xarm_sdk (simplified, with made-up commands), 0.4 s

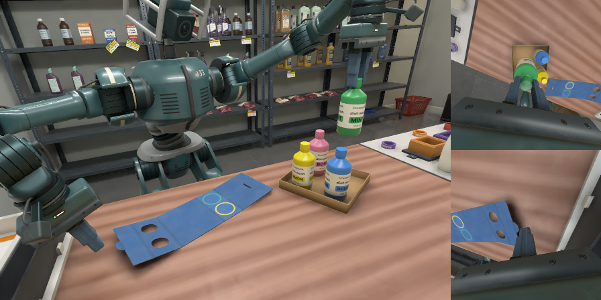R 440 -361 63, -4 30 -95, 10 -95 -30, 0. L 550 256 295, 0 -1 -100, 1 -100 1, 23. Base. Camera 871 -322 393, -78 48 -41, 55 84 -6
right.set_servo_cartesian([440.1, -360.6, 62.7, -162.5, 0.3, 6.0])
right.set_gripper_position(0)
left.set_servo_cartesian([550.2, 255.5, 294.7, 179.6, 0.0, 0.8])
left.set_gripper_position(180)
base.move(0.0, 0.0, 0.0)

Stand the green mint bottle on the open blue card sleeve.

right.set_servo_cartesian([439.9, -360.8, 62.3, -162.5, 0.3, 6.0])
right.set_gripper_position(2)
left.set_servo_cartesian([505.0, 169.7, 308.4, 179.7, -0.1, 0.1])
left.set_gripper_position(150)
base.move(0.1, 0.1, 0.0)
